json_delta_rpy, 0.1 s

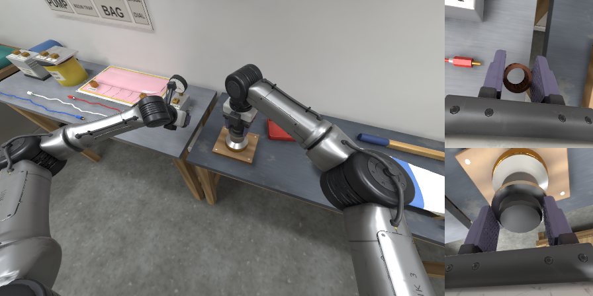R 577 100 121, 1 0 -100, -16 -99 0, 57. L 573 326 81, 63 0 -78, 0 -100 0, 33. Base. Head 21 57. Camera 225 25 538, 50 19 -84, 36 -93 0

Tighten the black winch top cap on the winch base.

{"right": {"rotation": {"roll": 0.0, "pitch": 0.0, "yaw": 0.2}, "grip": 0.18}, "left": {"grip": 0.00}}
